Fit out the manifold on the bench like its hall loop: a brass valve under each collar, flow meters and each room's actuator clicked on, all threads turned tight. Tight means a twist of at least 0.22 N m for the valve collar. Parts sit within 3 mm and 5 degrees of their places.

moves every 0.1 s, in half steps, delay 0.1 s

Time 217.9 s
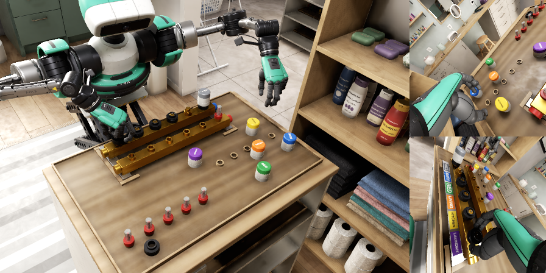C541 R445695464500600500600500497040t514519624i524573626m507574625r490543556l478542551e337663459 L562675497500600500470500595048t515484624i524422625m506422625r490460566l479461559e542658599

R500502502500472500500i499501500r500499504l501499503
R498502502500440500500l501499506
R496502499500410500500r500498503
R497502497500394500500r500498503l500499504e549474472
R500502498500384498500r500499503
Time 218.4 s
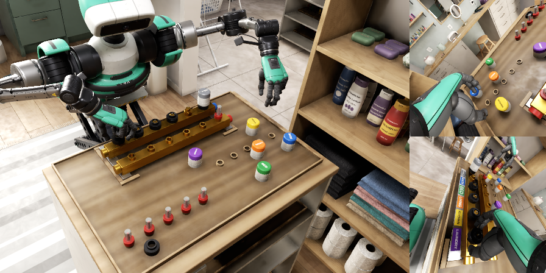C541 R444695464499600500595501531047t515516624i524578626m507578625r490540562l479540558e340662458 L562675497500600500470500595048t515484624i524422625m506422625r490460566l479461559e542658599

R501502496500382498500
R500502498500382500500r500501502e595474459
R502502498500382500500
R502502500498382500500e602474473
R502504500498384500500
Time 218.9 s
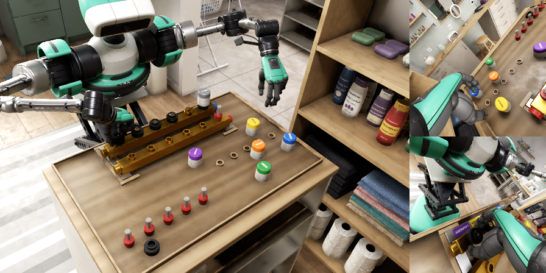C541 R444695463500600500525500597047t515516624i523578626m507578625r490540565l478539559e360656448 L562675497500600500470500595048t515484624i524422625m506422625r490460566l479461559e542658599

R502502498498384502500e599478489
R502502498500384502500t500502500i500497500m500498500
R502502500498394502500t500508500i500492500m500492500e576482500
R500504500498412500500t500512500i500488500m500488500e550458513
R500502500498444500500t500504499i500498499m500498499e531450517
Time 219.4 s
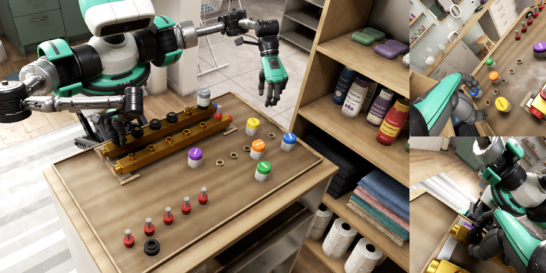C541 R445695463500600501433499574041t515518624i524574626m507575625r490540566l478539559e383653444 L563675497500600500470500595048t515484624i524422625m506422625r490460566l479461559e542658599

Rt500508498i499496498m500497498r500500498l501501498
R498502498500520500500t501515496i499493497m500495497r500500497
R498502498500554500500t501516496i499492498m500493498l501500497
R496502499500582500500i499491499r500500497l500500498e451502500
R496502499500598500500t503515497m499493498r500500497l500500498
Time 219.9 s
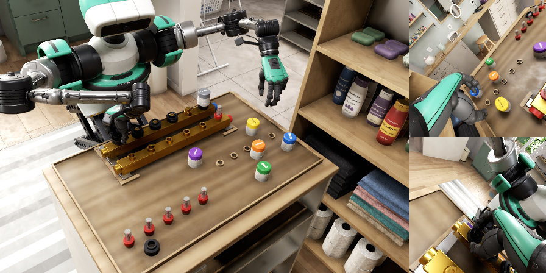C541 R445695463500600501427499568033t514524624i524571625m507572625r491540563l479540557e384648446 L563676497500600500470500595048t515484624i524422625m506422625r490460566l479461559e542658599

R496502501500606500500l500500498e421502507
R496502501500608500500r499500497l501501498
R498502502500608500500e408510517
R498502502500608498500r500501497l500501498
R496502501500608498500e401520530
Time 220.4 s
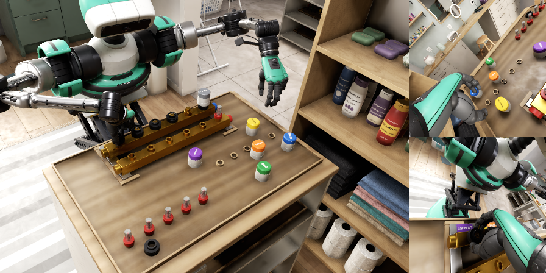C541 R445695463499600500505500600033t514523624i523571625m506571624r490540559l479540554e365650448 L563676497500600500470500595048t515484624i524422625m506422625r490460566l479461559e542658599

R498502502500610498500r500501498l500500498
R498502502500608500500
R497502503500608500500
R499502504500608498500t504515497i499491498r499501499l500501499
R499502504500608498500
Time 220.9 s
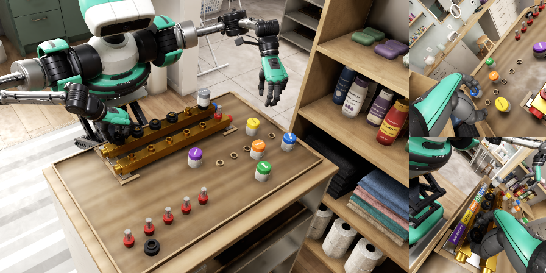C541 R445695463499600500583501556033t514524624i523571625m506572625r490541557l479541552e344657456 L563676497500600500470500595048t515484624i524422625m506422625r490460566l479461559e542658599

R499502504500598498500
R501502504500582498500t503512498i499493499m500494499r500501500
R502502502498552500500t501504499i500497499m500498499
R500502502498524500500t500499500i500501500m500501500r500499500
Rt500499500r500499500
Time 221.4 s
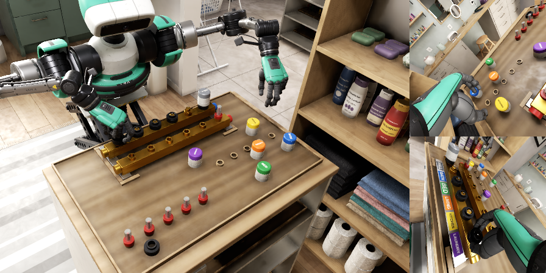C541 R445695464500600500599500485033t514523624i523572626m506572625r490542556l478542551e337661460 L562675497500600500470500595048t515484624i524422625m506422625r490460566l479461559e542658599

R500502502500502500500t500499500i500502500m500502500
Rt501498500i500502500m500502500
Rt501494500i500505500m500505500r500500501l500499501
Ri500504500r500499502l500500503
Rm500502500r500499506l500499503
